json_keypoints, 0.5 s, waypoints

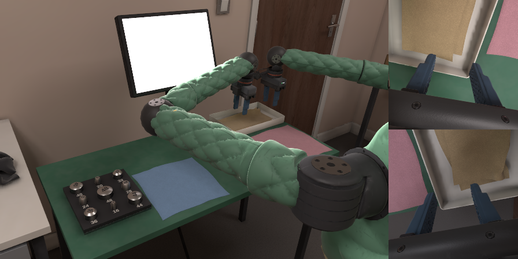R 880 -105 110, 0 0 -100, 97 26 0, 50. L 835 68 109, 4 1 -100, -97 -25 -5, 50. Base. Camera -360 696 727, 83 -29 -48, -31 -95 4
{"right": {"points": [880.4, -104.9, 230.1, 846.4, -114.4, 110.2, 913.6, -96.3, 109.9]}, "left": {"points": [829.5, 65.9, 229.3, 800.9, 58.8, 107.8, 868.7, 76.6, 111.1]}, "base": [0.0, 0.0, 0.000]}

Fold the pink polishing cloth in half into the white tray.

{"right": {"points": [717.7, -175.7, 201.0, 683.9, -184.8, 81.1, 751.2, -167.3, 80.9]}, "left": {"points": [670.9, -2.7, 199.9, 638.1, -11.5, 79.6, 706.0, 6.1, 80.2]}}
